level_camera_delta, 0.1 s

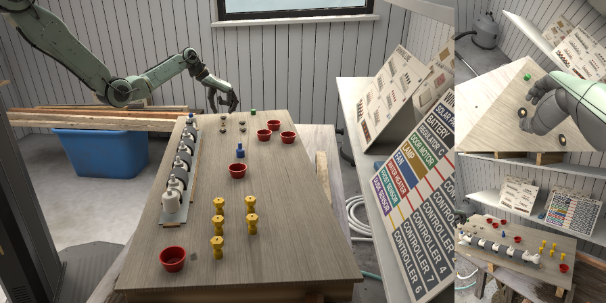R -52 496 1424, 0 100 0, 100 0 0, 44, tips 20 24 149, 30 88 150, 8 88 150, -13 48 79. Base. Camera 1264, -3 44 90, 100 7 0

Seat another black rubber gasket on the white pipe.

R501504500500500500501t500499500m500500500r500500500 B500500500
